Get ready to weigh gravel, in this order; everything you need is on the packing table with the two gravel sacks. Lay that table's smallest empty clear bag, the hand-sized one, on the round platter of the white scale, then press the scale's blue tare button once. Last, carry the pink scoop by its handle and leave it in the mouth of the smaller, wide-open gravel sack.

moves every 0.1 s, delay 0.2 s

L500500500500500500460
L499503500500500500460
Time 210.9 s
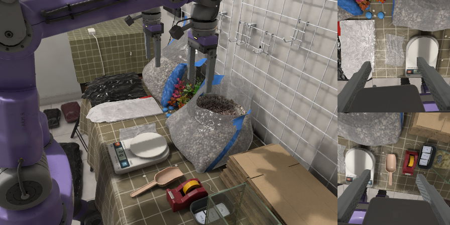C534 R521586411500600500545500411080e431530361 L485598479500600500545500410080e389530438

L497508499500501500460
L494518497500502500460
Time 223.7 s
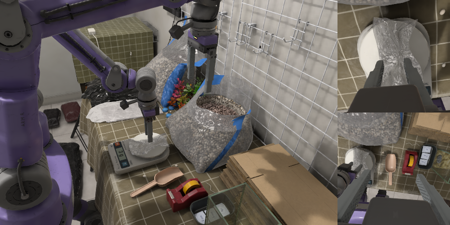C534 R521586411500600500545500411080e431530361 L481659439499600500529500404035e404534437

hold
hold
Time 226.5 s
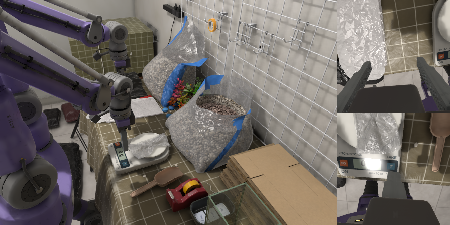C534 R461656415500600500536500407000e421529352 L451632484500600500529501404080e375528429

R498518500
R499508500
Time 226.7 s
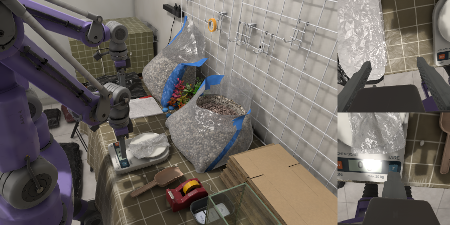C534 R460663415500600500536500407000e426529358 L451632484499600500529501404080e375528429

hold
hold
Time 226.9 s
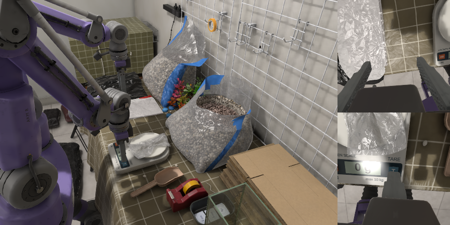C534 R459665415500600500536500407000e427530361 L451632484499600501529501404080e375528429

hold
hold
hold
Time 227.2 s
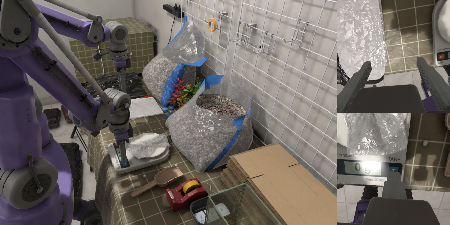C534 R459665415500600500536500407000e427530361 L451632484499600501529501404080e375528429

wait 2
R501505500
R501510501
R501511501 L501500501
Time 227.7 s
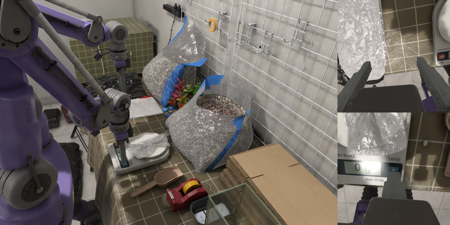C534 R459665415500600500536500407000e428530362 L451632484499600501529501404080e375528429

R500509501
R500506500 L500500500
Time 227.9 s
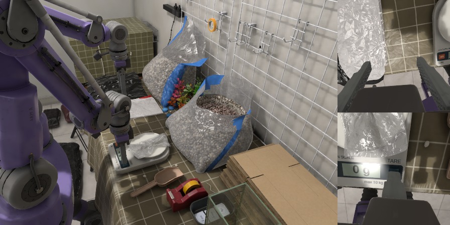C534 R460668415500600500536500407000e430531365 L452632484499600501529501404080e375528429

R500504500
R500504500
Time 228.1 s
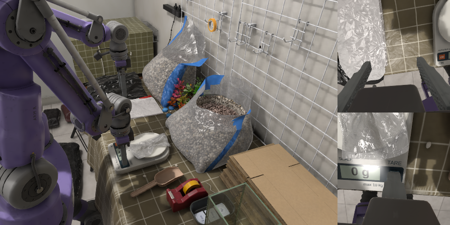C534 R460669415500600500536500407000e431531366 L451632484499600501529501404080e375528429

R500505500
hold
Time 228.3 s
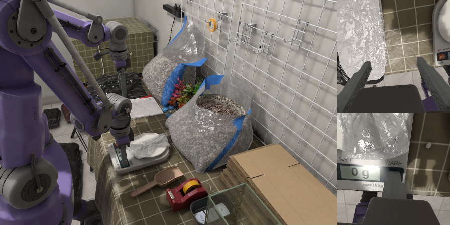C534 R460669415500600500536500407000e431531367 L451632484499600501529501404080e375528429

hold
R500500500
